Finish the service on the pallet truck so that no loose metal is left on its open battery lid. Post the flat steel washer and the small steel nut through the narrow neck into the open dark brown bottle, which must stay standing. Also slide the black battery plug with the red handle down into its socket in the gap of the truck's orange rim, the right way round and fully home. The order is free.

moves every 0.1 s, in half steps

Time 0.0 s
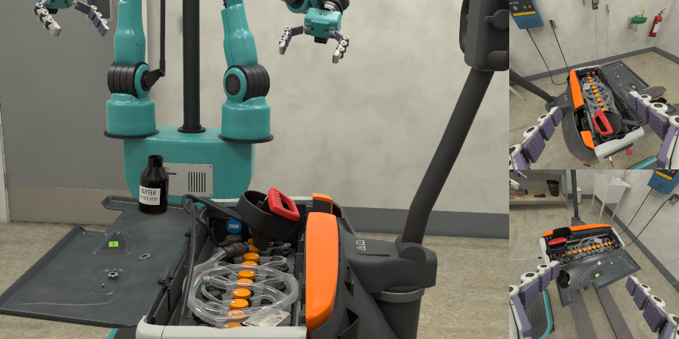C515 R405520620558563449435497424116e411471751 L532531630467551421406488532116e480475755

R500498503 L500498503
R499502502 L500502503
R499516502e498518499 L500516503e501518498
R499536502e498536499 L499536502e501536498
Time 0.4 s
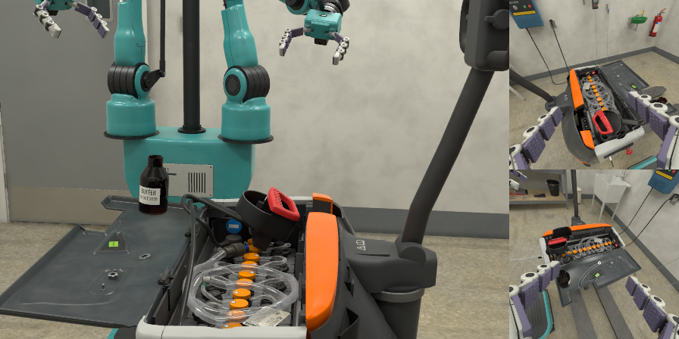C515 R405522620558563449435497424116e411472751 L532532630467551421406488532116e480475754

R500552503e498550499 L499552502e501550498
R500556503e500554500 L499556502e501552498
R500548503e500552500 L500548503e500552500
R500534503e500546500 L500534503e499548502
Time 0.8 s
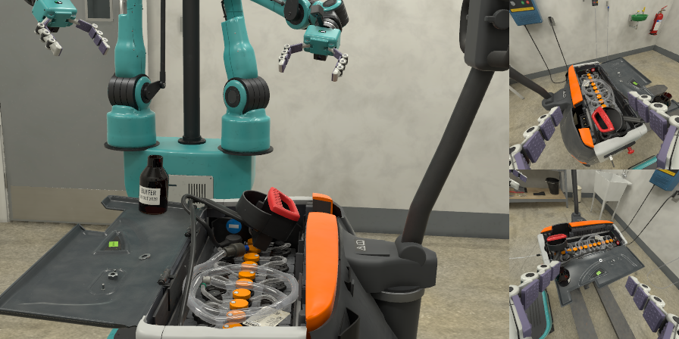C515 R405531620558563449435497424116e411480751 L532542630467551421406488532116e480484754

hold
hold
hold
hold
R499498502 L492484497502502497494
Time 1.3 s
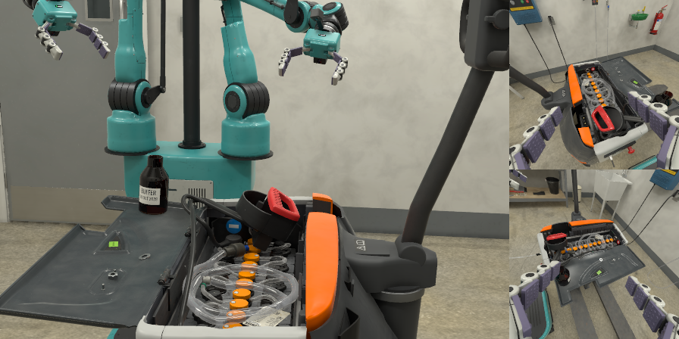C515 R405532620558563449435497424116e411484751 L532543630467551421406488532116e480487755

L483472490506504492487
L462472471511506486500
L440486453514508481472
L424516441514508481500
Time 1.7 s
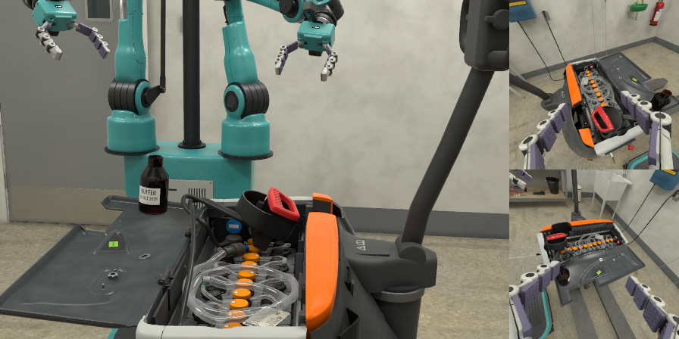C515 R405532620558563449435497424116e411484751 L526540626468558425406493534088e482488757

L418544436513508482492
L416564435511508486500
L415572434509508484493
L415574434511508486500
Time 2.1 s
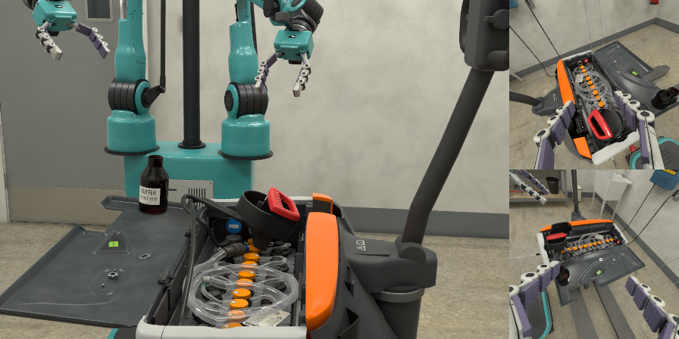C515 R405532620558563449435497424116e411484751 L512549614471567431408499538072e490486754

L415574434511506486485
L415574434511506486500
L415574434511506486488
L415574434511508486500
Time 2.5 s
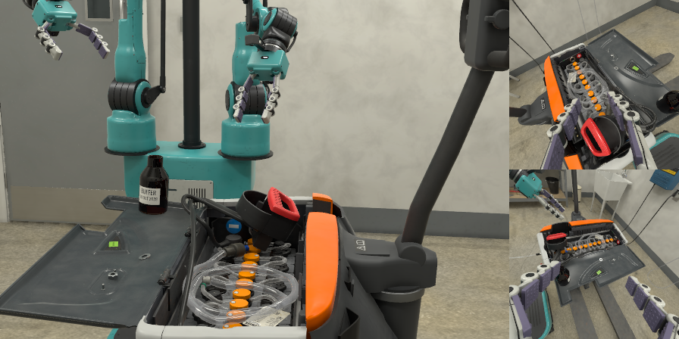C515 R405532620558563449435497424116e411484751 L498562602475573437409505542049e497484742

L415574434511508486493
L415574434510506487500
L416574435511506486489
L416574435511506486500
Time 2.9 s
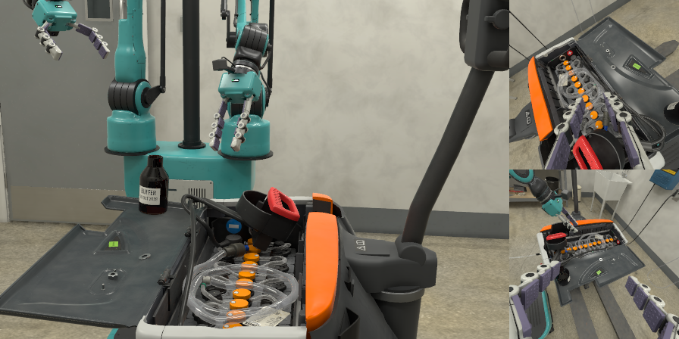C515 R405532620558563449435497424116e411484751 L483576590479579442412510546031e498485724

L416574435511508486500
L415572434512508487500
L416572435512508487500
L416572435511506486500
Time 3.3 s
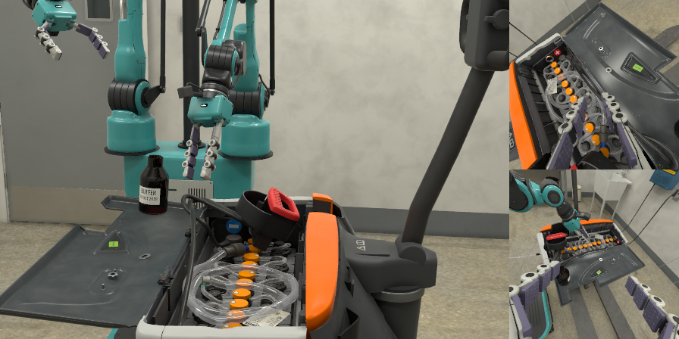C515 R405532620558563449435497424116e411484751 L469589579484584449415514550030e493490705

L416572435511506486500
L416572435511506486500
L417572433511508486500
L424574438511508486500
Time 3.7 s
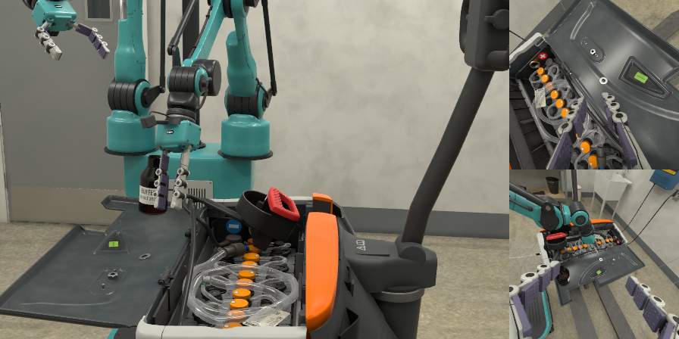C515 R405533620558563449435497424116e411484751 L455602567490589455418518555030e485500687

L433572443510506487500
L449562457508506489500
L468548469507504490500
L482528484
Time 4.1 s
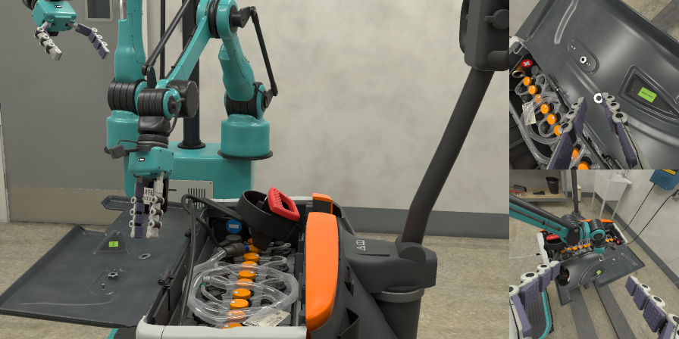C515 R405533620558563449435497424116e411484751 L445613559495592461422520559030e478512675

hold
hold
L502496501
hold
hold
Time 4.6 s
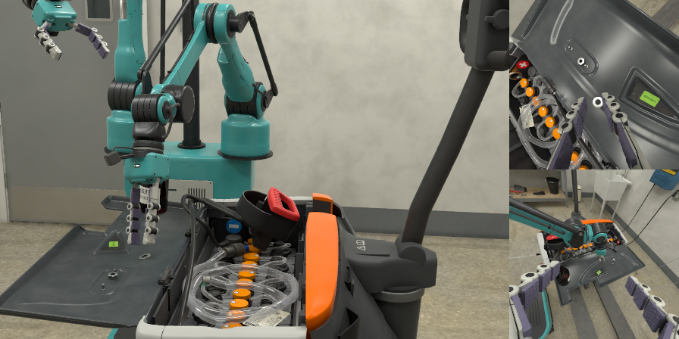C515 R405533620558563449435497424116e411484751 L444615558496592462422521559030e477514674

hold
hold
L503492502
hold
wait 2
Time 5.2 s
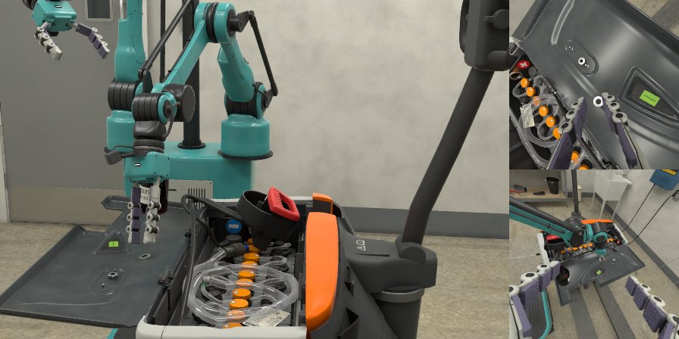C515 R405533620558563449435497424116e411484751 L444615558496592462422521559030e477514674

hold
L499506502
L499516502500502500500
L498526499
L498530499
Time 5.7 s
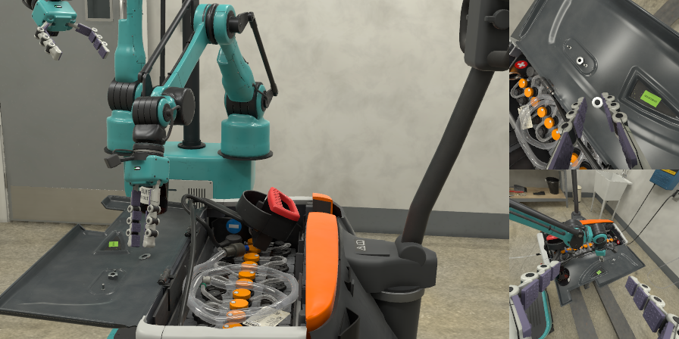C515 R405533620558563449435497424116e411484751 L444617558495592462422521559030e477515673

L498528499
L500522500
L500512500
hold
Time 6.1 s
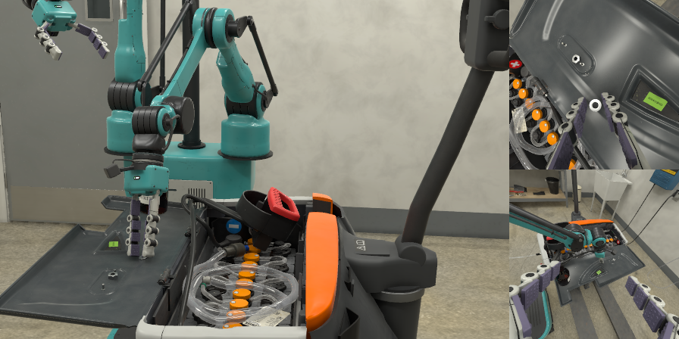C515 R405532620558563449435497424116e411484751 L444621557495592462422521560030e476517671

hold
hold
L503502500500500500490
hold
hold
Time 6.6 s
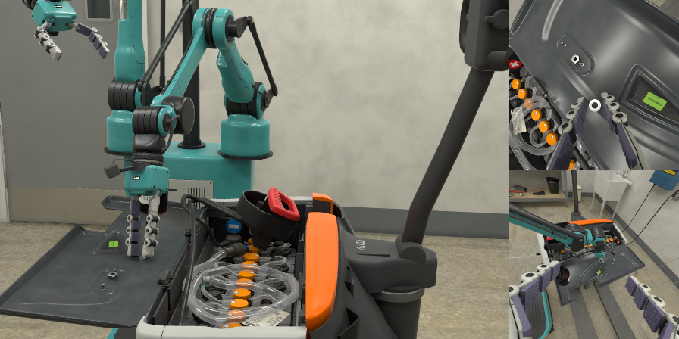C515 R405532620558563449435497424116e411484751 L444621557495592462422520560029e476517671

hold
hold
hold
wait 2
L502482501
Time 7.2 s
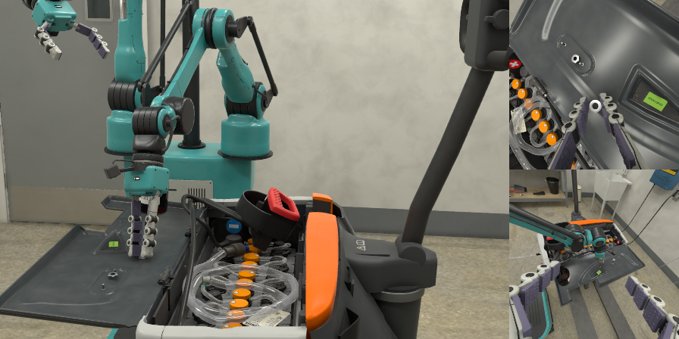C515 R405533620558563449435497424116e411484751 L444622557495592462422521560022e476517671

L501464506
L502442531500502503500
L501430563500502507500
L501426593499504512500
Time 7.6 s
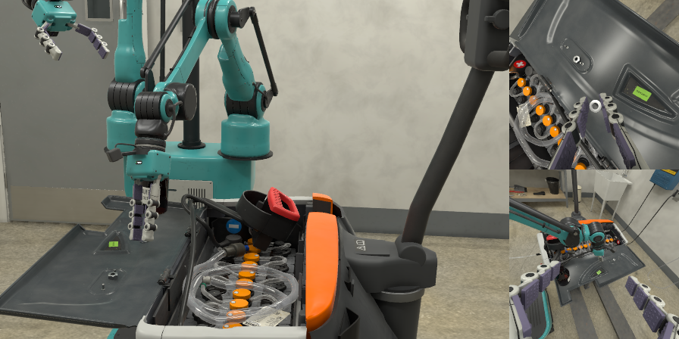C515 R405533620558563449435497424116e411484751 L444613563493592462422519560022e478511676

L500426610499504514500
L501430616501506516500
L500432620501506518500
L500432620501504518500
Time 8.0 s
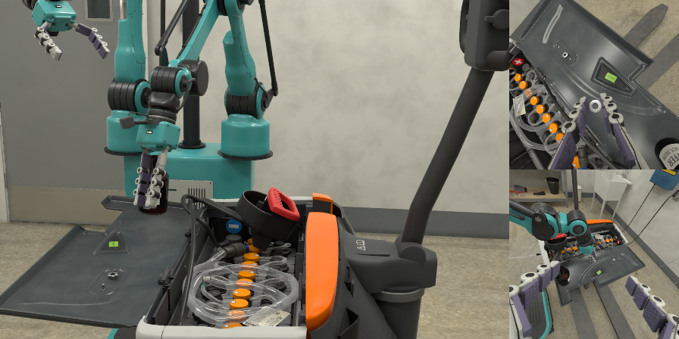C515 R405533620558563449435497424116e411484751 L444601582483591462423512563022e483497692

L500432620500504517500
L500432620501504516500
L500432620501506516500
L500430620502506517500
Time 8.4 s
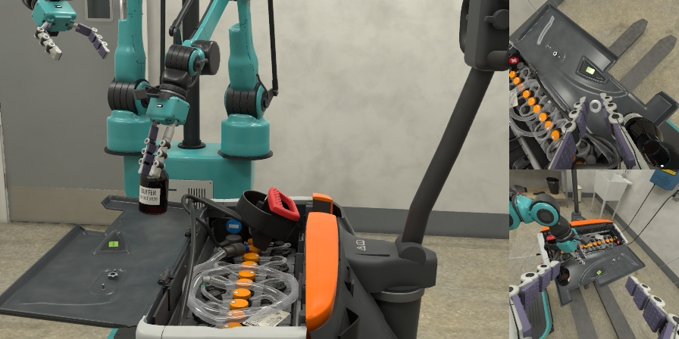C515 R405533620558563449436497424116e411484751 L444590603474589462424505565022e489488712

L500432620502506517500
L500438617500506517500
L500452610501506516500
L500478587500504513500
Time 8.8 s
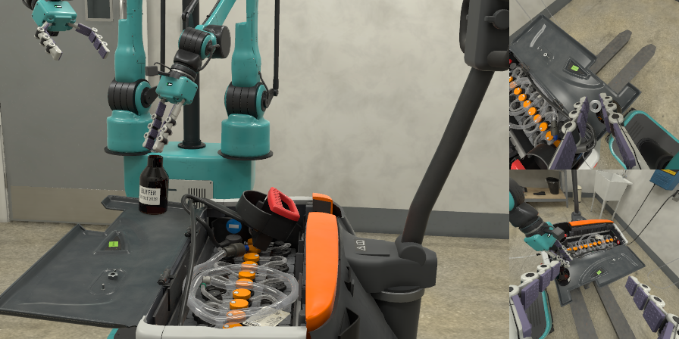C515 R405532620558563449436497424116e411484751 L444580622464586463426498567022e497484734

L500504560502504511500
L500514533
hold
hold
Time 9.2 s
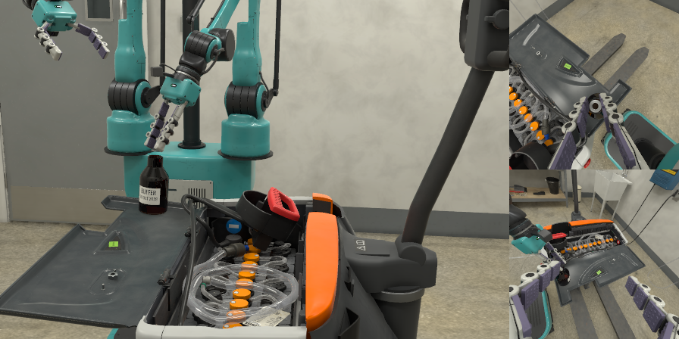C515 R405533620558563449435497424116e411484751 L444582628460585464427494568022e499484740

hold
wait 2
L497504500
L497510500499500502500
L497514500
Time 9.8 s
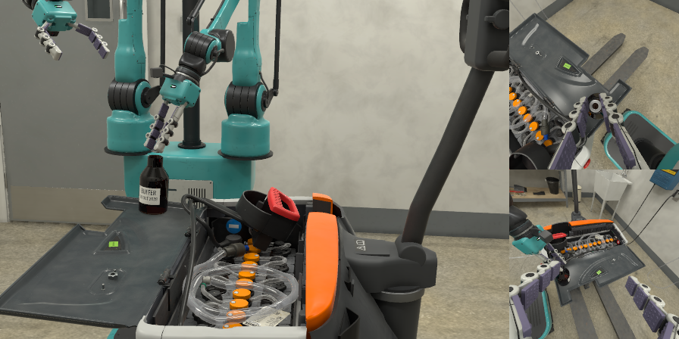C515 R405532620558563449435497424116e411484751 L443583628460585464427494568022e498484739

L497514500
hold
L499502502500500500509
hold
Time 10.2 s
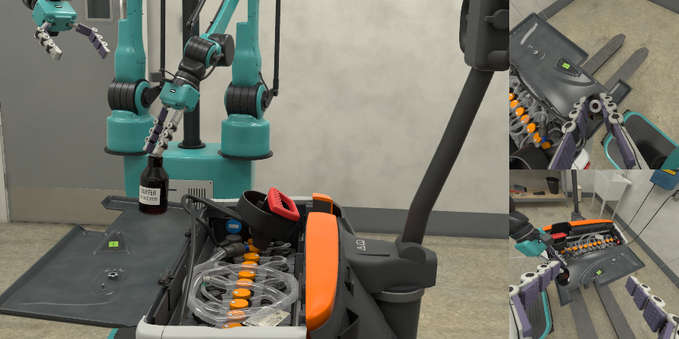C515 R405533620558563449435497424116e411484751 L443585627460584464427494568024e498484737

hold
hold
hold
hold
L500484493
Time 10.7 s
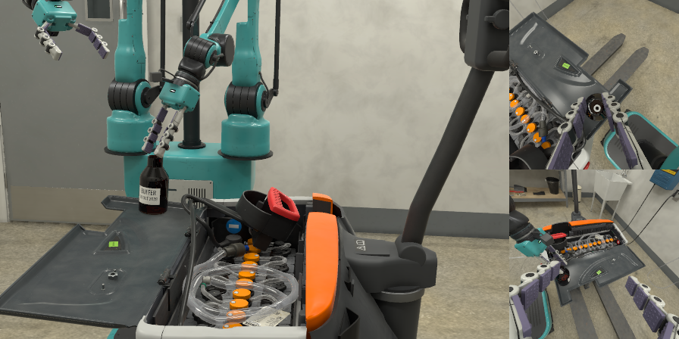C515 R405533620558563449435497424116e411484751 L443585627460584464427494568031e498484737

L499472482
L497464453500500497500
L495468426
L493490402501502496500
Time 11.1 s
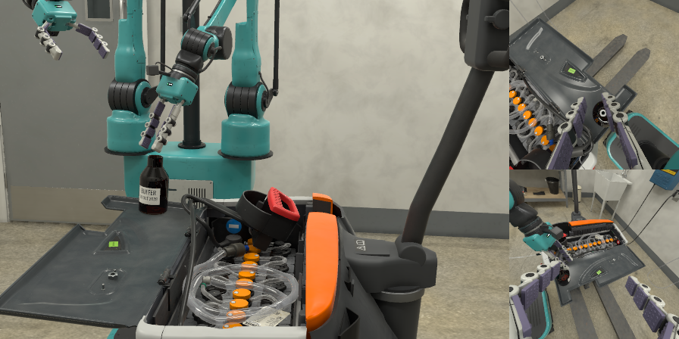C515 R405532620558563449435497424116e411484751 L442580619461585464427495568031e497484734

L492514390
L493532382
L493540382500502497500
L493542382
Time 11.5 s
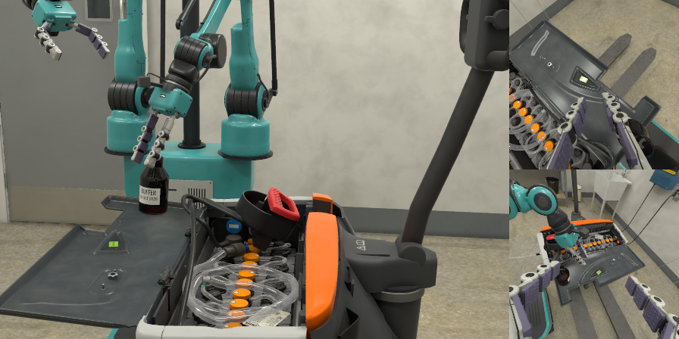C515 R405533620558563449435497424116e411484751 L440586599462586466428495569031e491487715

L493542382500500497500
L493542382500500497500
L493542382501502496500
L493542382
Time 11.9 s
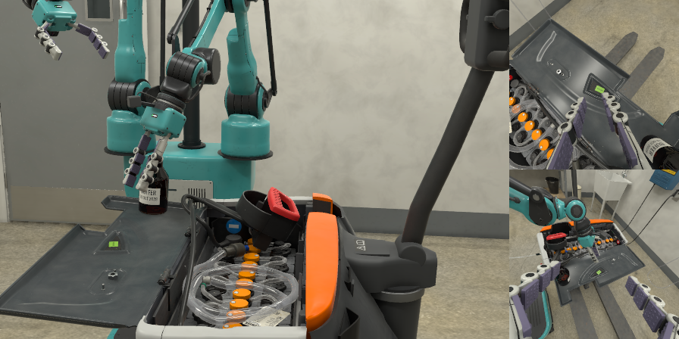C515 R405533620558563449435497424116e411484751 L439594578463587467428496570031e487495695

L491542381
L492542380500500497500
L493542382
L493542382498502496500
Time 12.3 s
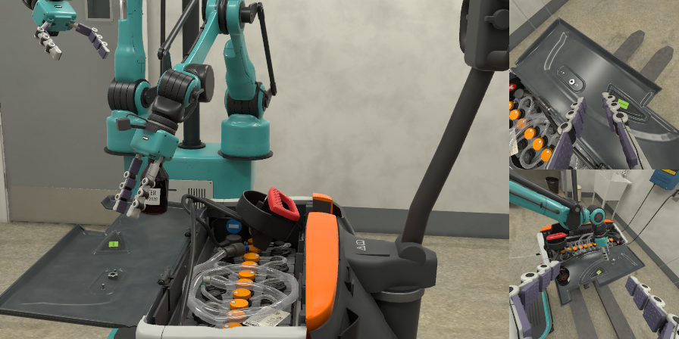C515 R405533620558563449435497424116e411484751 L438602557464588468429497570031e484509677

L492542384
L491546391500502497500
L490550403500500497500
L491548428
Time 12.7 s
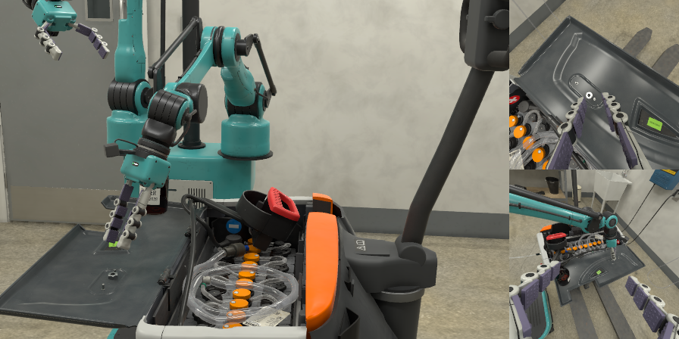C515 R405533620558563449435497424116e411484751 L436610539466589469430498571031e481528662

L490540453
L495522476
L497508490
hold
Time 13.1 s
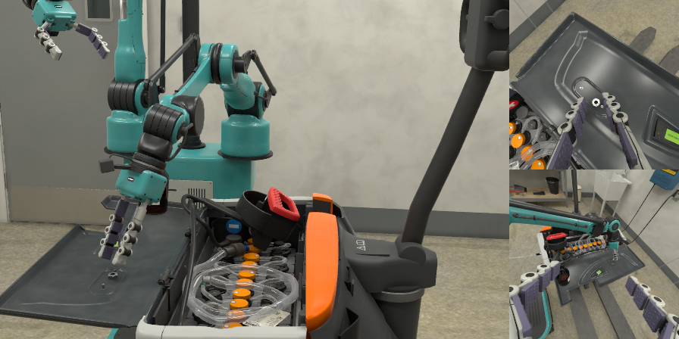C515 R405532620558563449435497424116e411484751 L435615534466589468429498571031e480538657

hold
hold
L497510500498502499500
L496524499
L496534499
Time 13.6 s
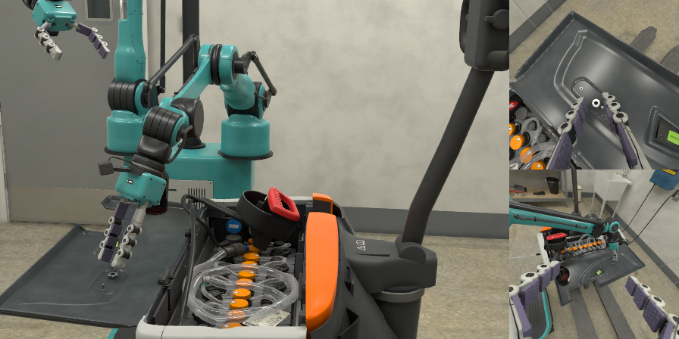C515 R405532620558563449435497424116e411484751 L435617534466588468430499571031e480539657

L496532499
L499522502
hold
hold
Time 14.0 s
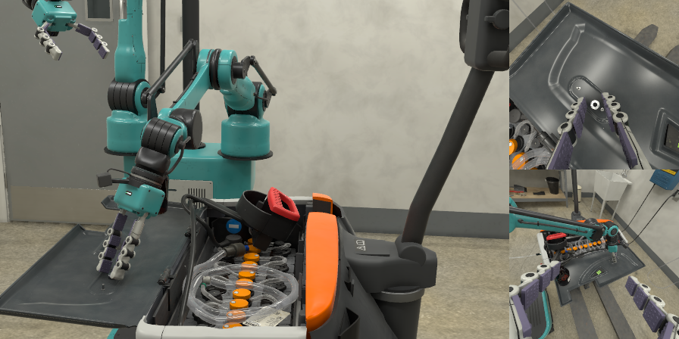C515 R405533620558563449435497424116e411484751 L434622534466588468430499571031e479541656

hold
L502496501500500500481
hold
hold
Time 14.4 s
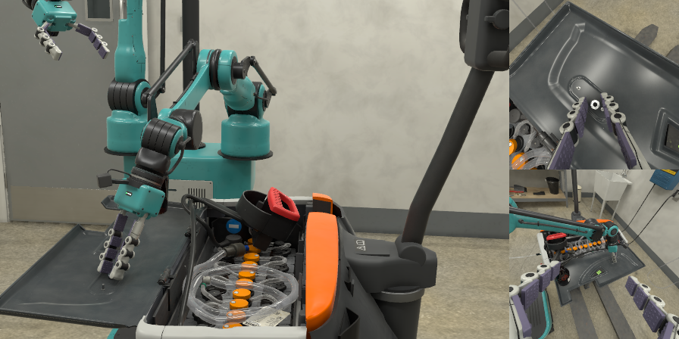C515 R405533620558563449435497424116e411484751 L434622534466589468430499571018e479542656

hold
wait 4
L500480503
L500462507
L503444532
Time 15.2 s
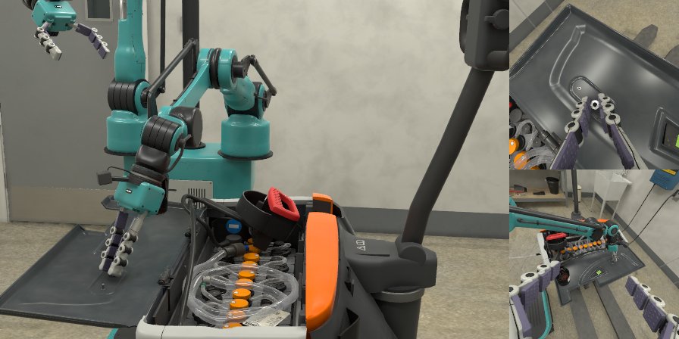C515 R405533620558563449435497424116e411484751 L434620534466589468430499571015e479540657

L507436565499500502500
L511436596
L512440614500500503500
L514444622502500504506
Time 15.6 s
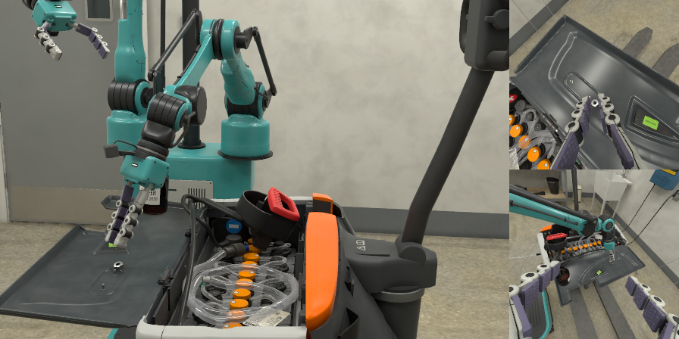C515 R405532620558563449435497424116e411484751 L435609547466588467430499571012e481521667

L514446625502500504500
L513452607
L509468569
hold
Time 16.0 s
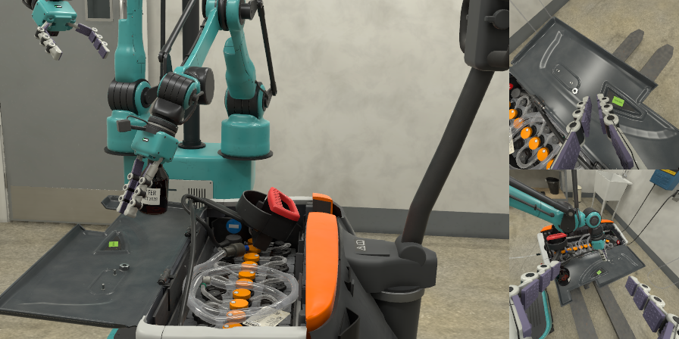C515 R405532621558563449435497424116e411484751 L437602565464587467430498571012e484506680

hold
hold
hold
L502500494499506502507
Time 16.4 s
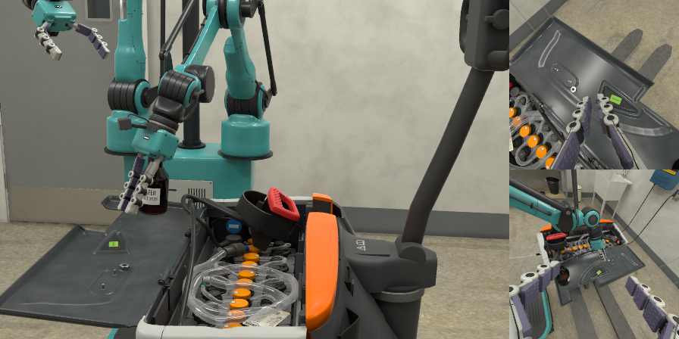C515 R405533620558563449435497424116e411484751 L437602566464587467430498571012e484505681

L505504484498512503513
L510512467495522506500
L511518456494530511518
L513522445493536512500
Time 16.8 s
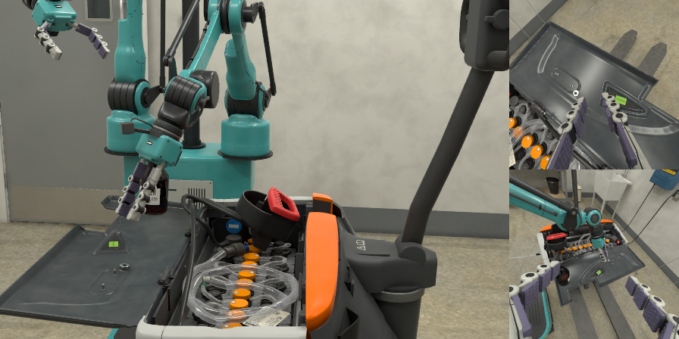C515 R405533620558563449435497424116e411484751 L438604561458586470438497578030e485509676

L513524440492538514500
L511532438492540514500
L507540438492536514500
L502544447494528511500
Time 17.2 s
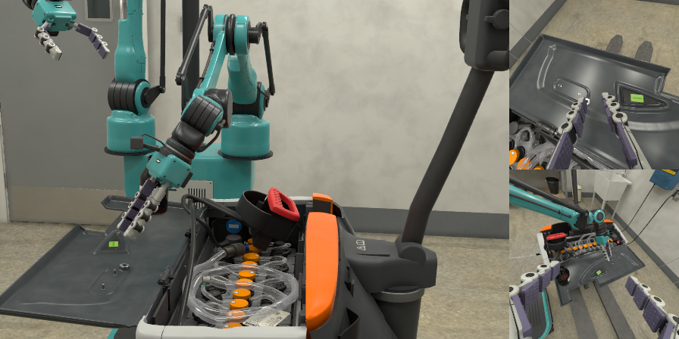C515 R405532620558563449435497424116e411484751 L440609551446581478457496590030e488523664

L497540460497518508500
L496524479
hold
hold
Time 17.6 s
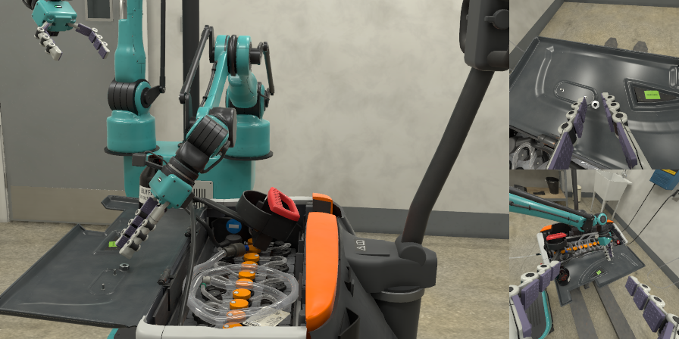C515 R405533620558563449435497424116e411484751 L439615545441579481465496594030e489533658

hold
L502498501
hold
hold
L498510499
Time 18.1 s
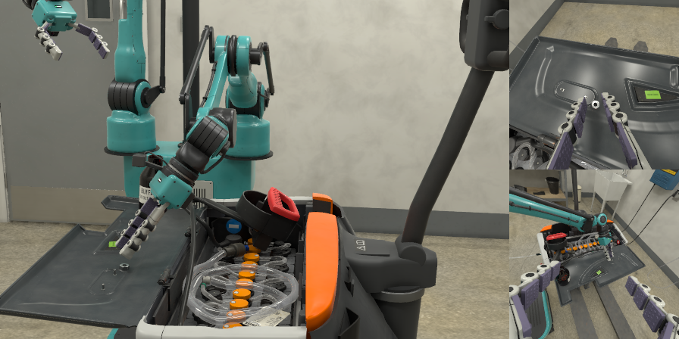C515 R405533620558563449435497424116e411484751 L439615545441579481465496593030e489533658

L496524499498502499500
L494534498
L496534499
L497522500
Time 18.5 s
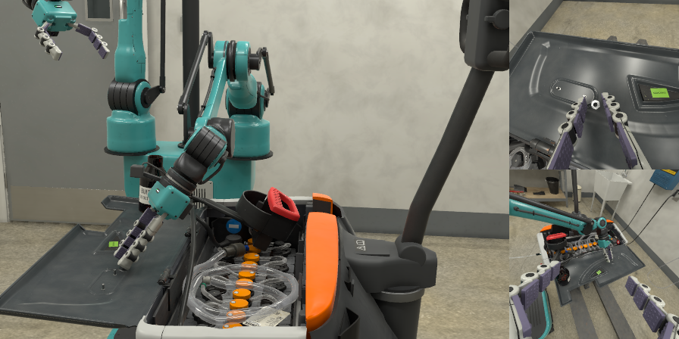C515 R405533620558563449435497424116e411484751 L439621545441579481465497594030e488536657

hold
hold
hold
L502496501500500500482
hold
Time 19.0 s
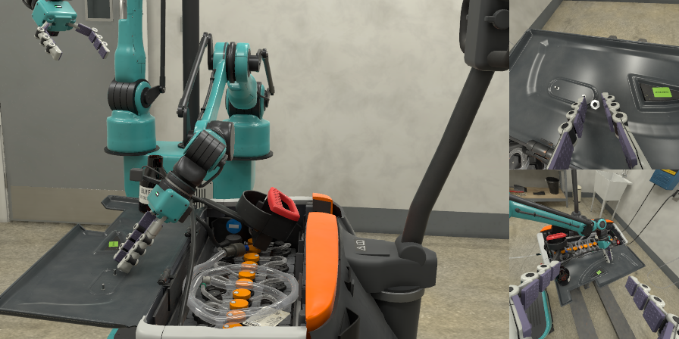C515 R405533620558563449435497424116e411484751 L438622545441579481465497594030e488537656

hold
hold
hold
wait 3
L500478503
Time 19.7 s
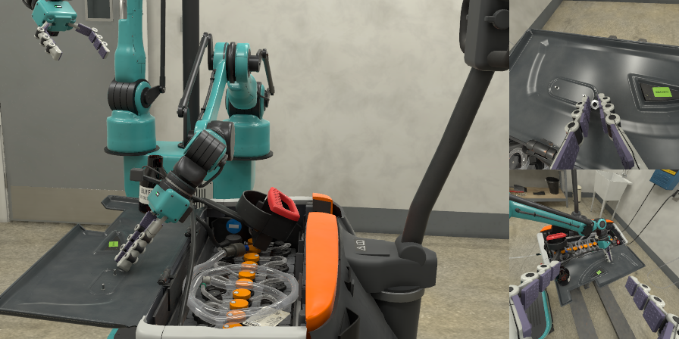C515 R405533620558563449435497424116e411484751 L438622545441579481465497594015e488537656

L501460508
L502442534500496500500
L504434565500494500500
L507432595500490500500
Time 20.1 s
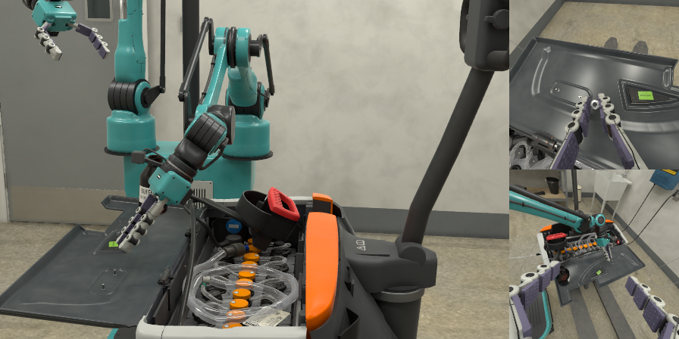C515 R405533620558563449435497424116e411484751 L439613551442579479463497593015e488528661

L508434613501490498500
L506436622503488500500
L507438625503490500500
L507438625503490500500
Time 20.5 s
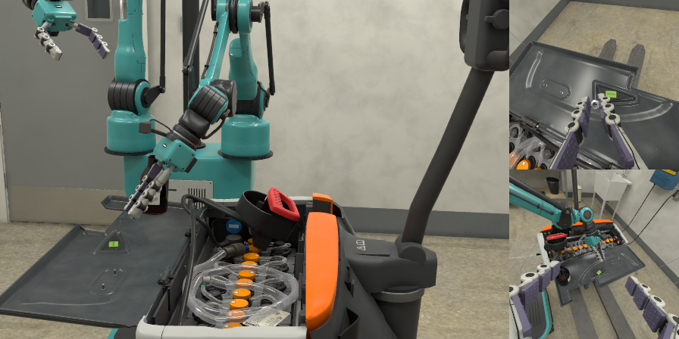C515 R405533620558563449435497424116e411484751 L440603571444579476457497590015e489508677

L508440626503490500500
L508438626503488500500
L508438626503488500500
L507438625503488500500
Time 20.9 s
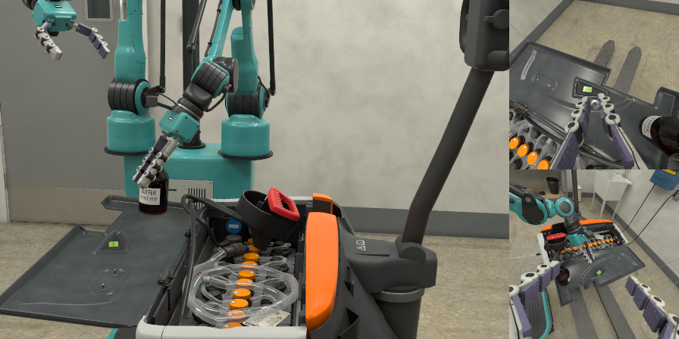C515 R405533620558563449436497424116e411484751 L441592592446580473450496587015e491494697

L508440623503490500500
L508440623503490500500
L508442623503490500500
L509446622503488500500
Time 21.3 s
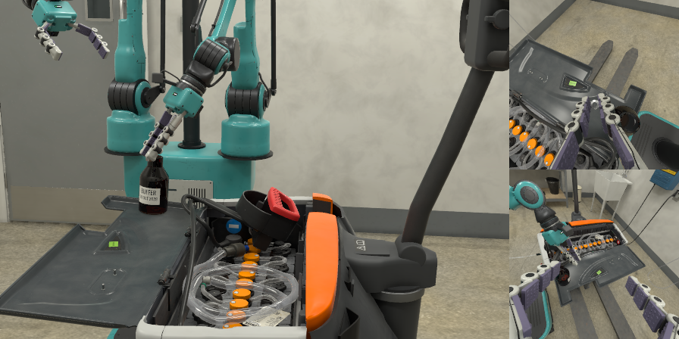C515 R405533620558563449436497424116e411484751 L443583613449580470445495583015e494486720

L507458615503488500500
L507484590501490498500
L505508561500492500500
L503516532
